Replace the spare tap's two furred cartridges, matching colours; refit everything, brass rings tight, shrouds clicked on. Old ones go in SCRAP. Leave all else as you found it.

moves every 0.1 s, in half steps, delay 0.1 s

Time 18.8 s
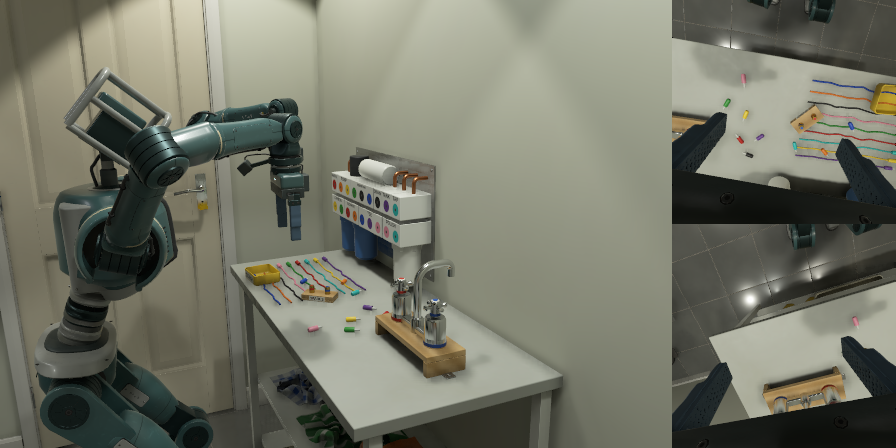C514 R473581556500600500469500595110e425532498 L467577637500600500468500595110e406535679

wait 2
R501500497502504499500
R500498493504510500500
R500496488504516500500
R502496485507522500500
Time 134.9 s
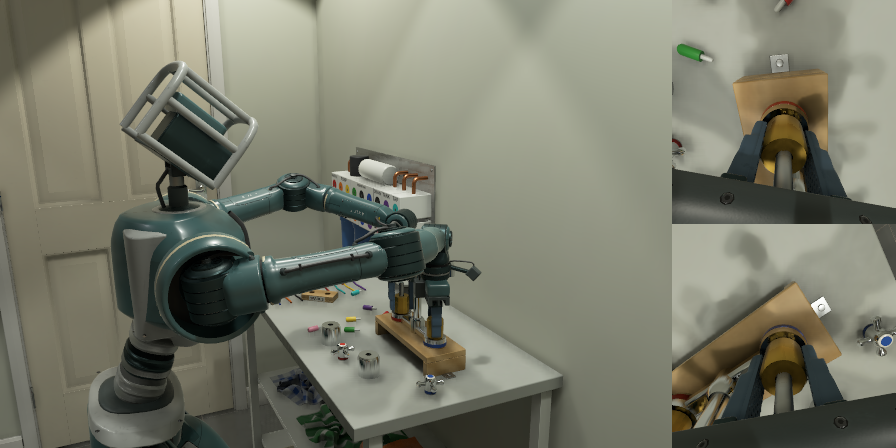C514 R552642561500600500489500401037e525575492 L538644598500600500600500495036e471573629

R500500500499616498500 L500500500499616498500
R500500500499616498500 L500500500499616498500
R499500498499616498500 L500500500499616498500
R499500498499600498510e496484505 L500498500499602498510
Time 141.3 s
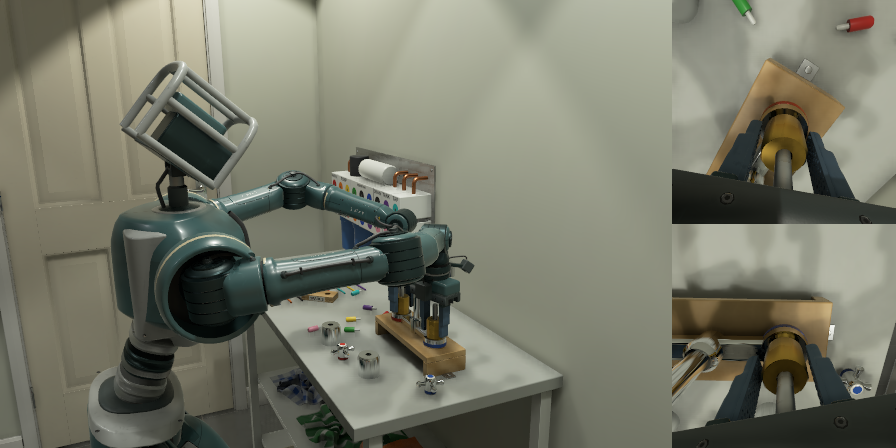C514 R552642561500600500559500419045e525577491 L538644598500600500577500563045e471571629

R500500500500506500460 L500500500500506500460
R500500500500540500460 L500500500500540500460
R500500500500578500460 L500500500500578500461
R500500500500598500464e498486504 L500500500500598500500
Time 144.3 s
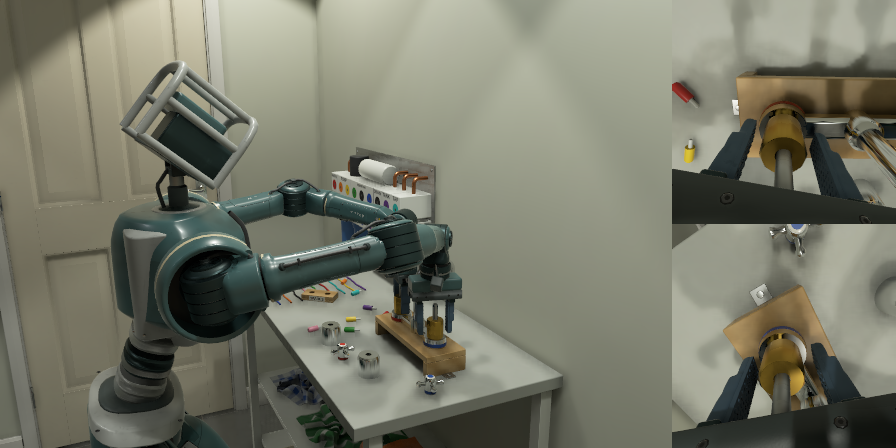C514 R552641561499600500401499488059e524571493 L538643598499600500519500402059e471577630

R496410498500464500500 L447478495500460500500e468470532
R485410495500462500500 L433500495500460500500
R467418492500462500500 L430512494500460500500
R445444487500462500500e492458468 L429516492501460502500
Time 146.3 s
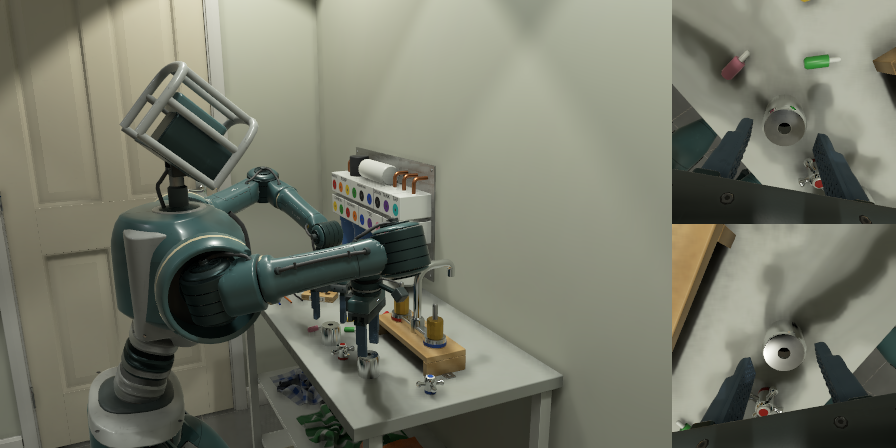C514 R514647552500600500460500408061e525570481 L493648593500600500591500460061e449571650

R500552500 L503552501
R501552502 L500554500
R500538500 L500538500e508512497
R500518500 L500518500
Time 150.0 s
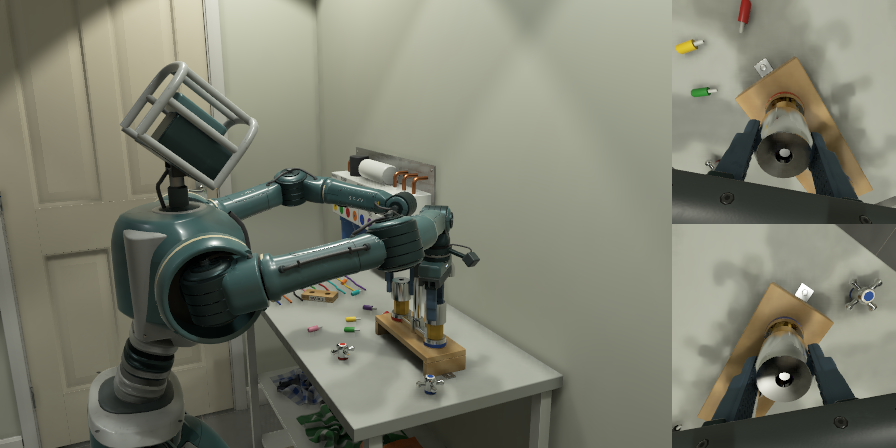C514 R552634561500600500460500408048e524570492 L538635598500600500592500460048e470570630

R500542500 L500544500
R500536500 L500536500
R500534500 L500534500
R500540500 L500540500
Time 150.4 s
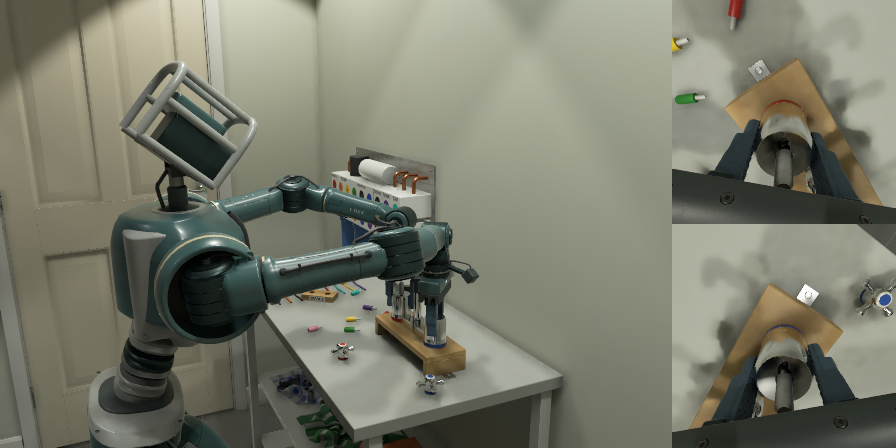C514 R552641561500600500460501409048e525575492 L538642598500600500592500460048e471574630

R500542500 L498542501
hold
L498538501
hold
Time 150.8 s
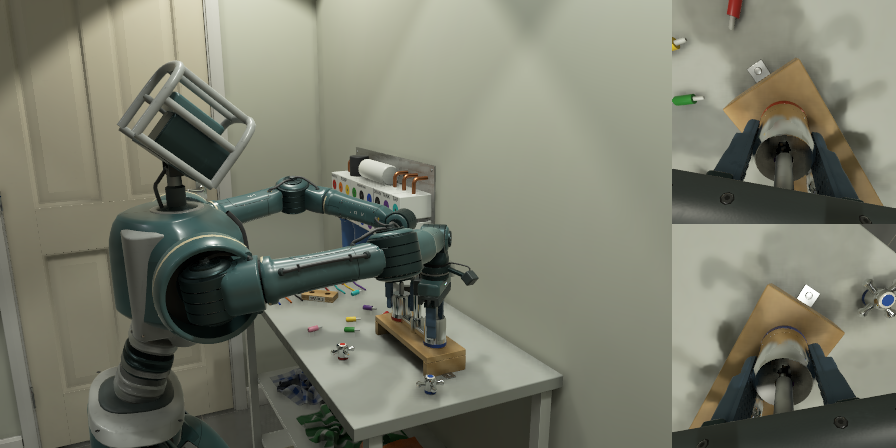C514 R552642561501600500459501409049e525575492 L538643598501600500592500460049e471575629

R500530500 L498530501
R500514500 L498514501
R500498500 L498498501
R500494500 L498494501
hold
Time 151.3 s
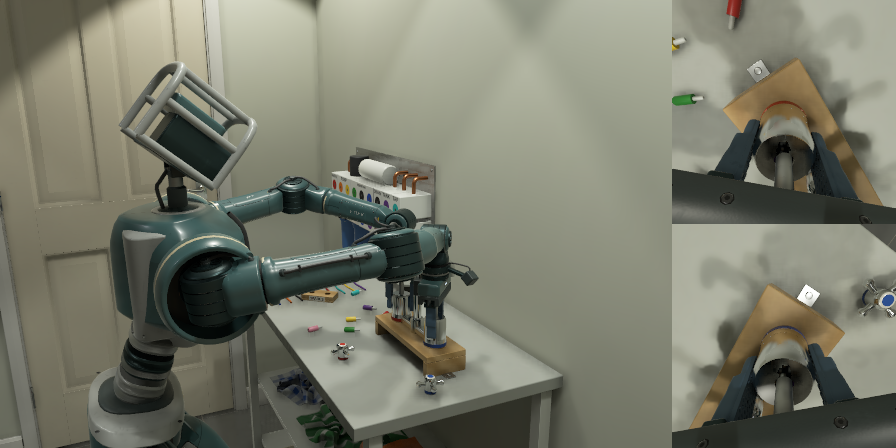C514 R552642561501600500460501409048e525575492 L538643598501600500592499460048e471575630

hold
R500494500499500503513 L498494501498500501513
hold
hold
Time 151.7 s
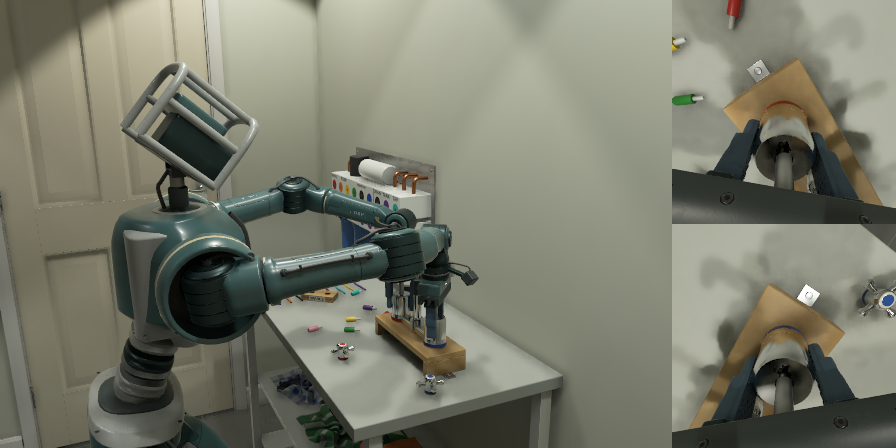C514 R552642561501600500459501409052e525575492 L538643598501600500592499460054e471575630

hold
R498484501 L500486500
R498450501500504500500 L499456498
R499414498500508500491e492452495 L494430494
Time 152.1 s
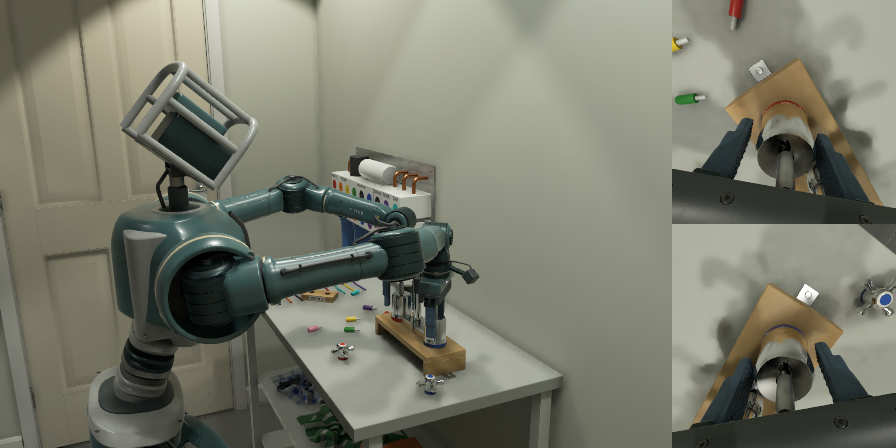C514 R552641561500600500460500409061e525574492 L538642598500600500592500460061e471574630

R499394494500510500500e489442493 L483420487
R495396477500512500500 L463440474501500502491e481454507
R488412451500512500500 L440480457e477470516
R484456425500512500500 L426518445
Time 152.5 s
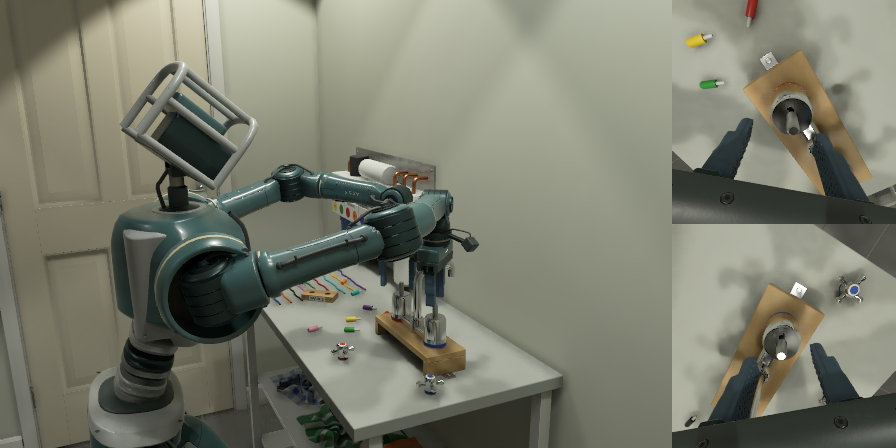C514 R552621559500600500454500411052e523564490 L534627595500600500592500460061e468566631

R482514415500510500500 L424540442
R483564419498510501500 L427550447
R484590430498512501500 L429554450
R486602443498512501500 L431558449500498500500
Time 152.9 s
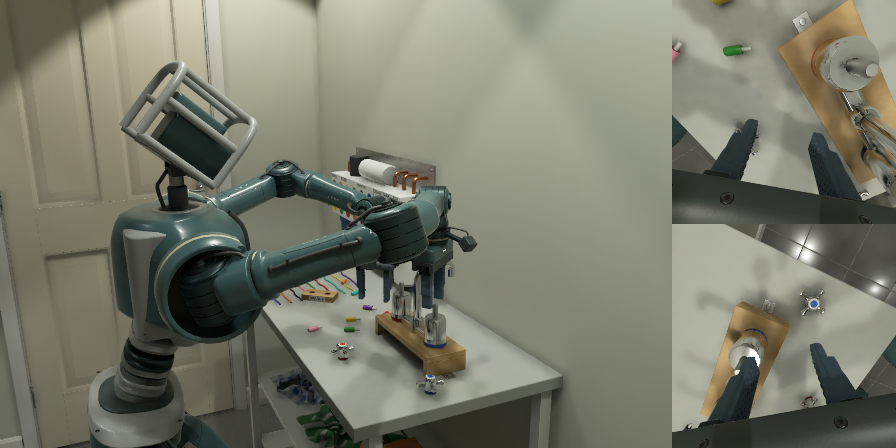C514 R548620543501600500447500415052e523562472 L518633584500600500592500460052e465565635

R489606452500510500500 L433562450
R493600462500510500500 L441558454
R495588473500508500500 L453550466
R496562482500506500500 L469534477
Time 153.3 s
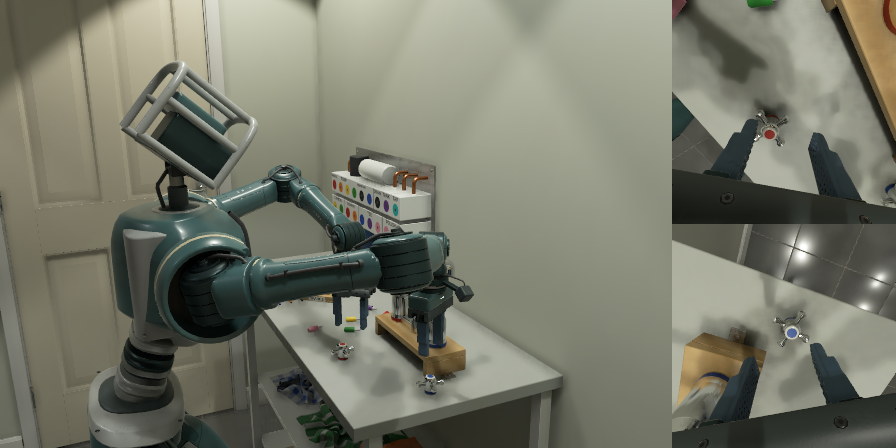C514 R546642533500600500440500420052e524571463 L504646573500600500592500460052e466569635

R497528492 L485518491
hold
L500500500
hold
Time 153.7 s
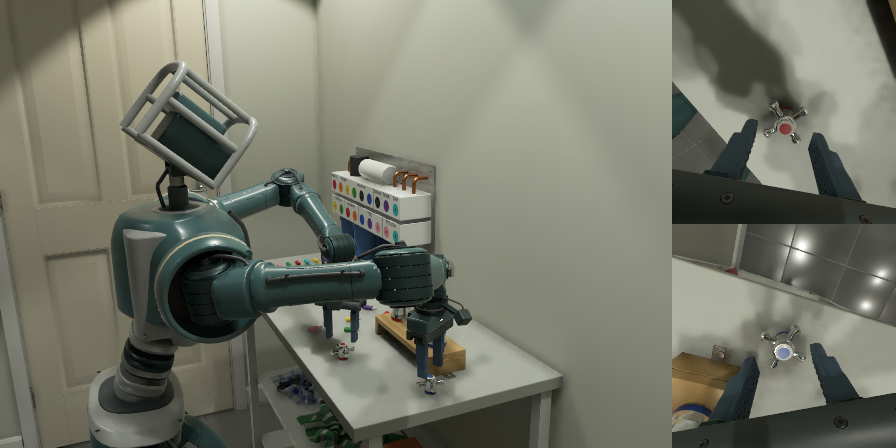C514 R545650530500600500438500422052e524574461 L500650571500600500592500460052e467571634

hold
hold
L502500499
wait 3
R500526500 L503524501
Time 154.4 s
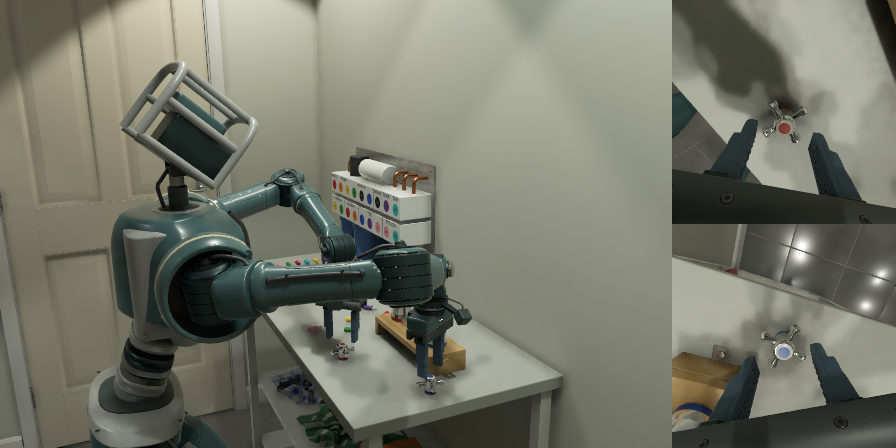C514 R545650530500600500438500422052e524574461 L500650570500600500592500460052e467571634

R500550500 L503548501
R500558500 L501558502
R501548502 L500548500e509518492
R500528500e503508508 L500526500e506506491
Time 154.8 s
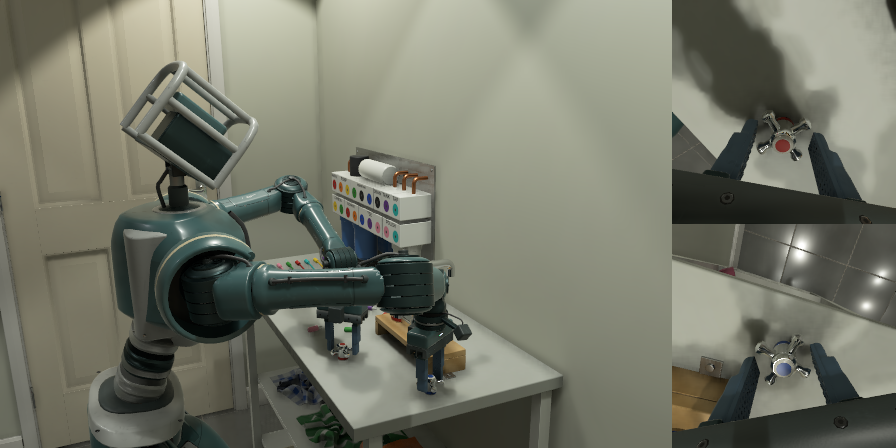C514 R545659530500600500438500422052e525578462 L501659570500600500592500460052e469575633

L500508500e502500496
L500500500e500502500
R500500500500500500460 L500500500500500500460
R500500500500500500460 L500500500500500500460
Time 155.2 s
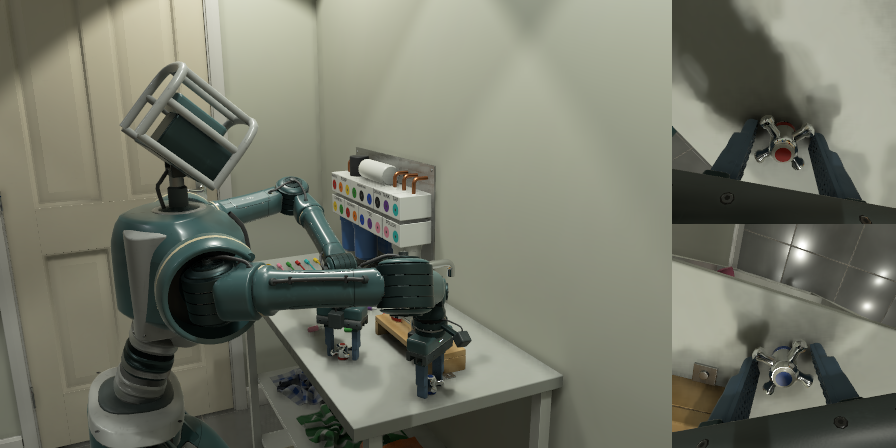C514 R545661530500600500438500422052e525579463 L501661570500600500592500460052e470576632

R500500500500500500460 L500500500500500500460
R500500500500500500460 L500500500500500500460
R500500500500500500464 L500500500500500500490
L500500500500500500490
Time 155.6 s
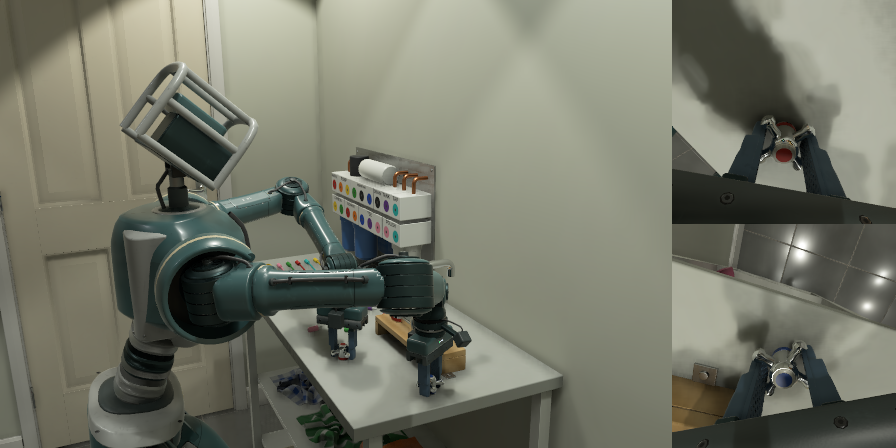C514 R545661530500600500438500422034e525579463 L501661570500600500592500460034e470576632

R500494500 L500496500500500500490
R501470502500498500500 L501470502500500500490
R502438503500496500500 L504438502
R501414509500492500500 L509414506
R503402517500488500500 L518404514
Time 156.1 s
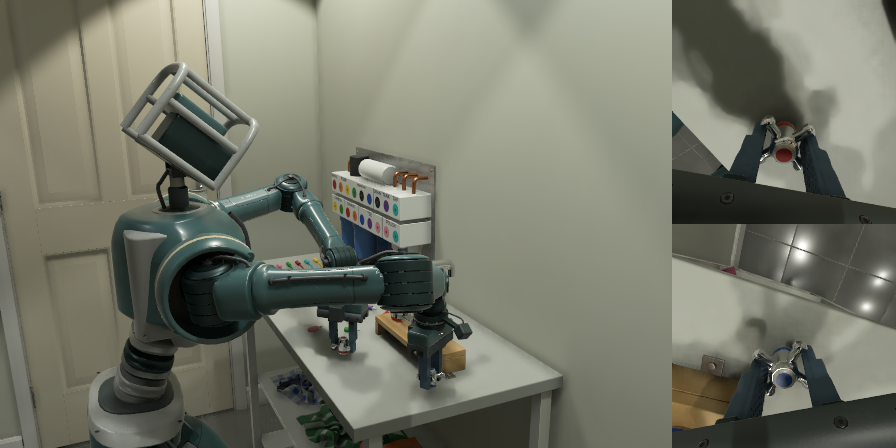C514 R545657530500600500438500421034e525576462 L501657571500600500592499460034e468573633

R506398529500486500500 L532404525
R509402541498486501500 L543410532
R512412554498486501500 L553420540
R515422566500484500500e499466567 L562430546
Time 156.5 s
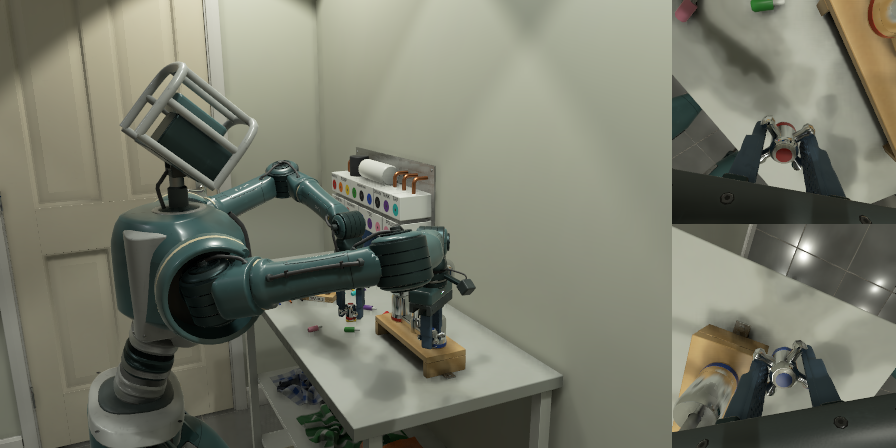C514 R547634536500600500446500416034e524568466 L507636575500600500592500460034e464564635

R517436581500484500500e498474584 L570442553
R519452587500486500500e496486592 L577454556
R517480581500488500500e495502586 L581468558500502500500
R515500566502492499500e494508570 L582480560
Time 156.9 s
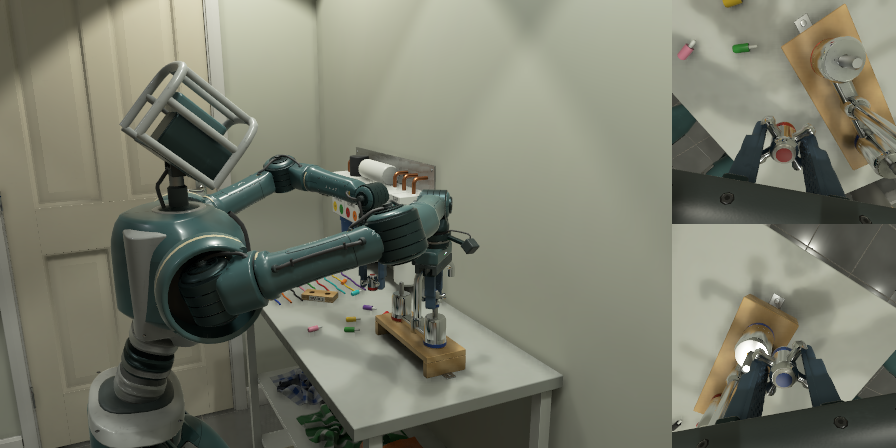C514 R550620552500600499456499410034e523563482 L522623586500600500592500461034e464561634

R509506537502496499500 L570494553
R504502514 L557504542
L533508522
L511504507
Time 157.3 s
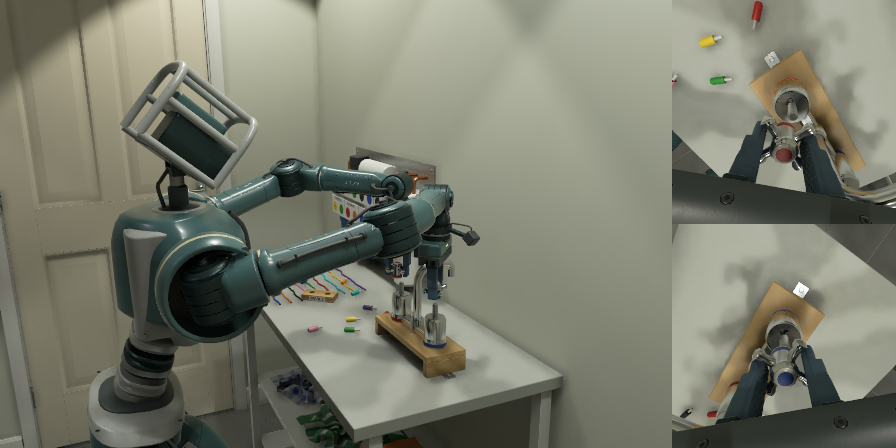C514 R552621561500600500460500408034e523564492 L536621597499600500592501460034e469564629

hold
hold
hold
hold
R499500498496500500500 L500518500
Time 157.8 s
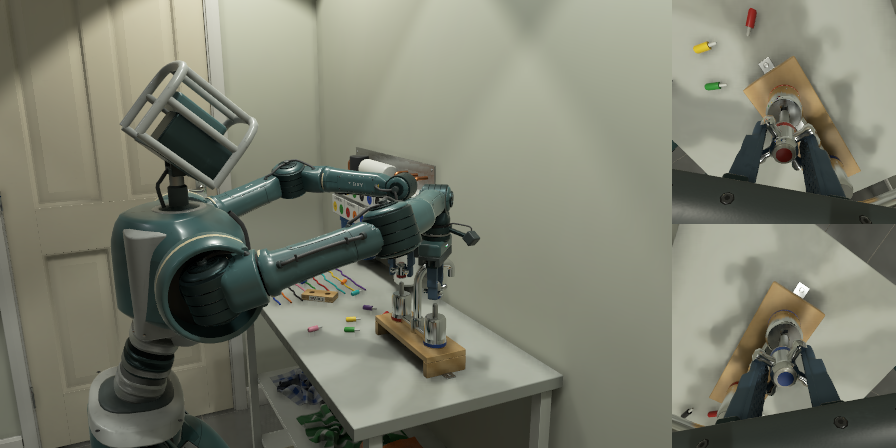C514 R552621561500600500460500408034e523564492 L538621598500600500592500460034e469564629

R498500497492500503500 L498536501
R499502498489500505500 L499544503
R499504498490500504500 L501536502
R499512498494500501500 L500530500
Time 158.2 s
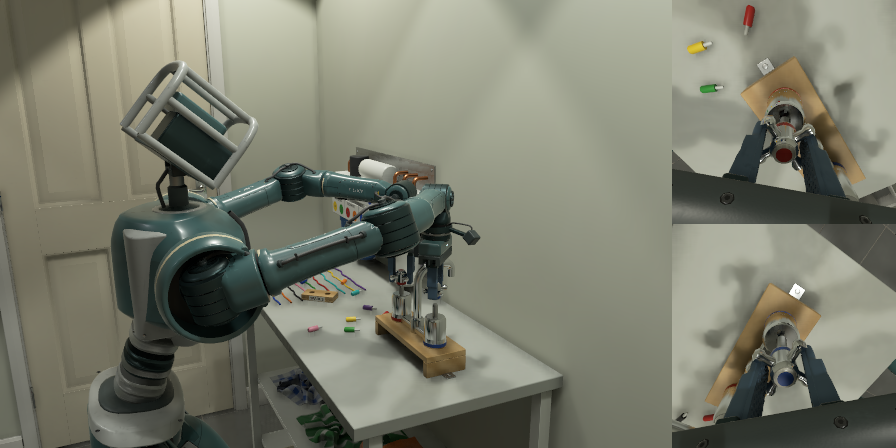C514 R552621560498600495460495409034e522564495 L538627598500600500592500460034e470567629

R499524498 L499526498
R500534500 L500516500
R501538502
R501538502
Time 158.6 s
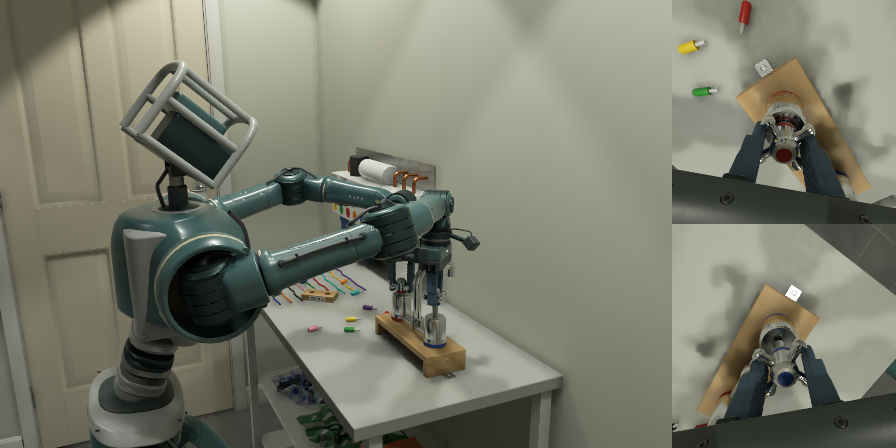C514 R552625560498600492460492409034e522566496 L538632598500600500592500460034e470569630

R500532500
R500520500
hold
hold
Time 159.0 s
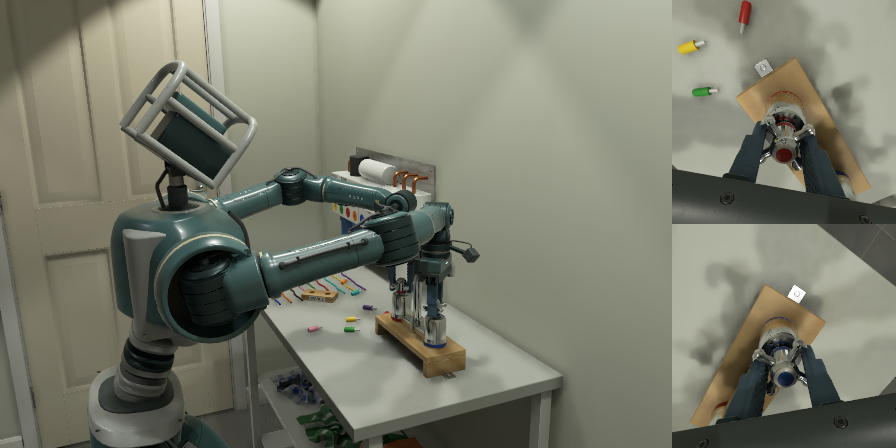C514 R552631560498600493460493409034e523569496 L538632598500600500592500460034e470569630

R502508499498500501518 L500508500500500500518
hold
R500508500
hold
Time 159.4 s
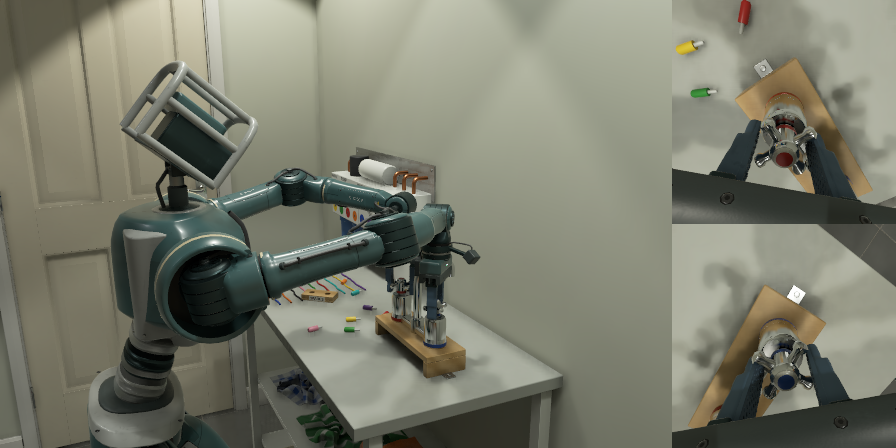C514 R552632560497600492460492409047e523570497 L538633598500600500592500460051e470570630

hold
hold
R500484500500500500528 L500484500500500500528
R500458500 L499458498
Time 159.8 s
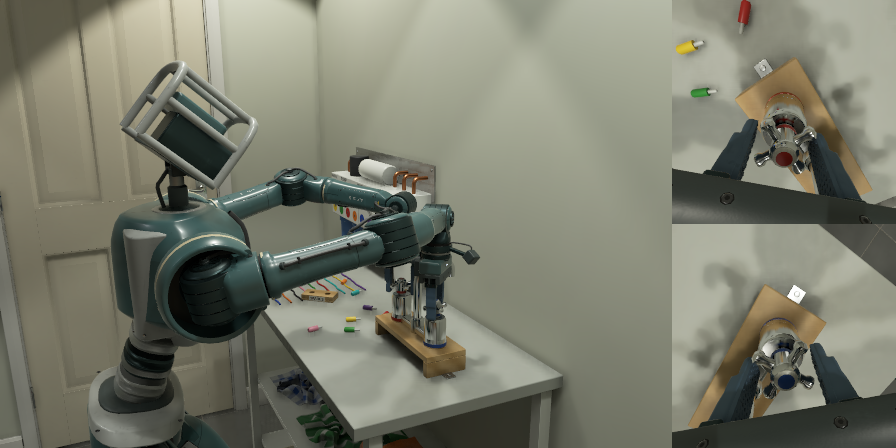C514 R552632560497600492460492409056e523570497 L538633598500600500592500460052e470570630

R490436492502500499500 L486434497
R468428480503500498500 L464426494
R450432465504500500500 L438432491
R436446455504500500500 L421446490e448456537
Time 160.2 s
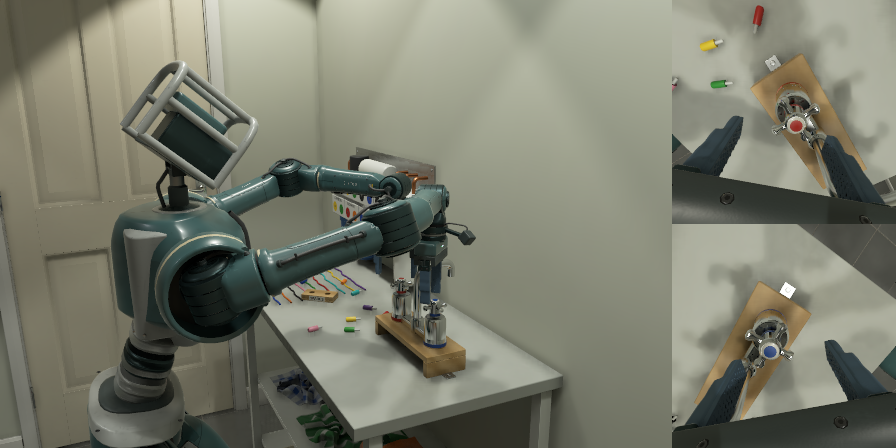C514 R548619558498600494460494409080e522564493 L533619597501600500592500460080e467564631

R431458446504500500500 L411458494e443464540
R430466440504500500500 L406464497
R437470433504500500500 L404470505
R445474426504500500500e483480412 L406474519
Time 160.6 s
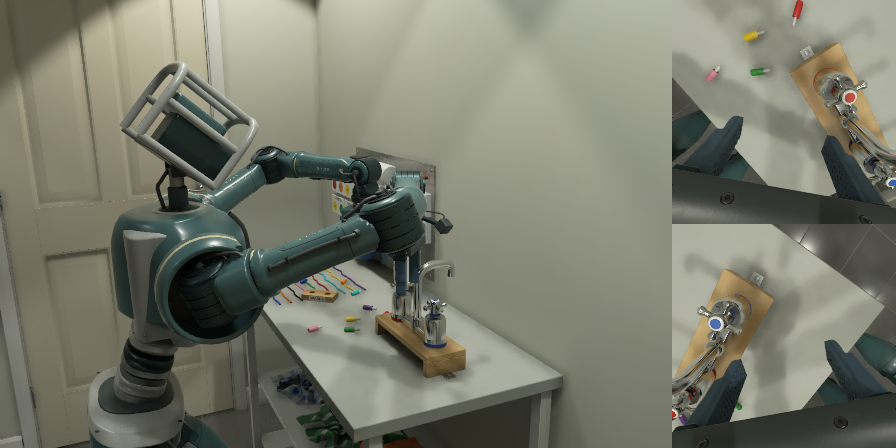C514 R534610546500600497460497408080e521557476 L515610596501600500592499460080e456557640

R454482425503500501500 L416482524
R463492436503500501500 L428490521
R474498458 L452496513
R488500481 L478500507
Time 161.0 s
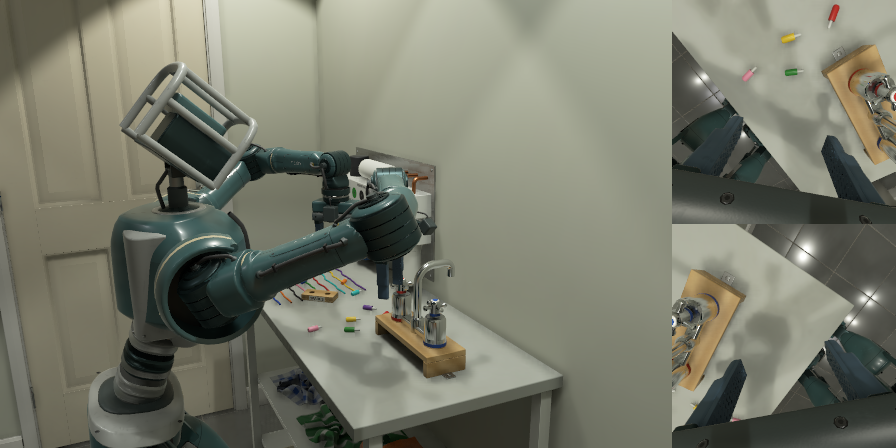C514 R525607532501600500460501408080e518554459 L498607600501600500592499460080e442555649

hold
hold
L500500500
hold
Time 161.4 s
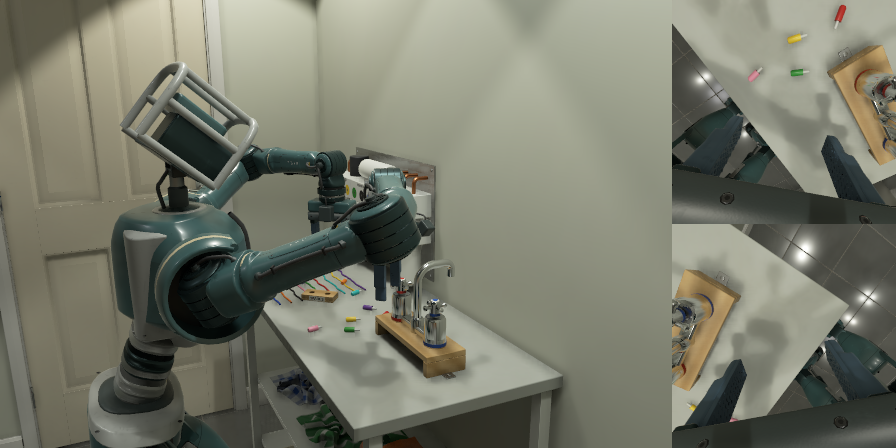C514 R524607531500600500460500408080e517555456 L497607601500600500592499460080e440556650

hold
hold
hold
hold
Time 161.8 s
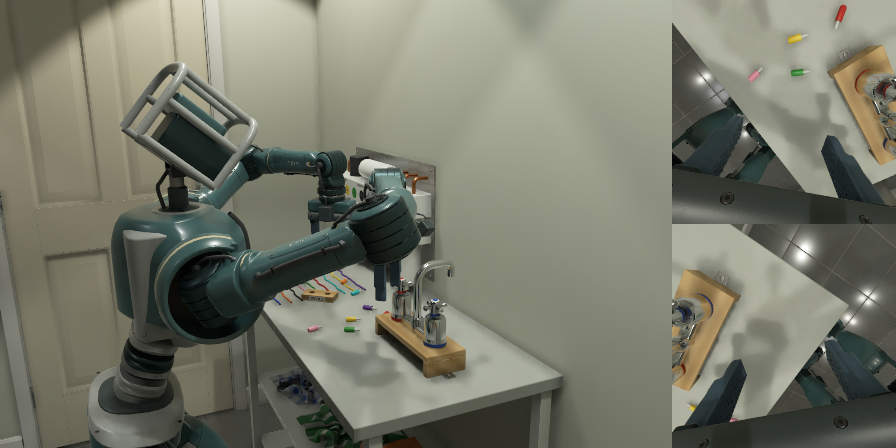C514 R524607531500600500460500408080e517555456 L497607601500600500592500460080e440556650

hold
hold
hold
hold
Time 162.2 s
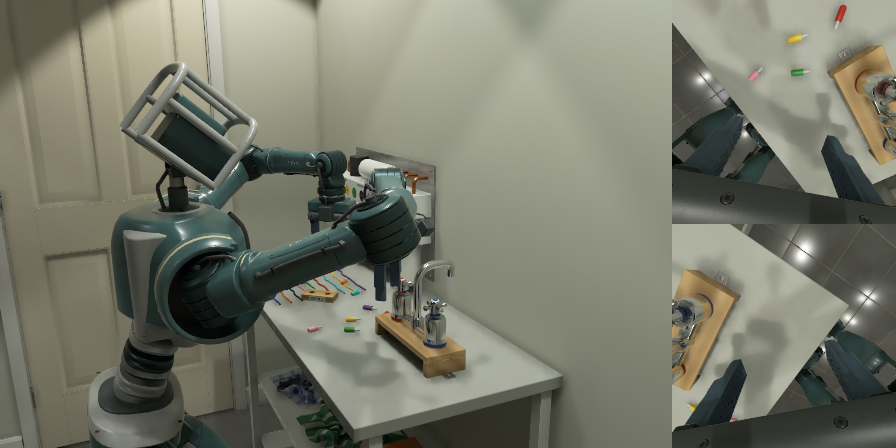C514 R524607531500600500460500408080e517555456 L497607601500600500592500460080e440556650

done
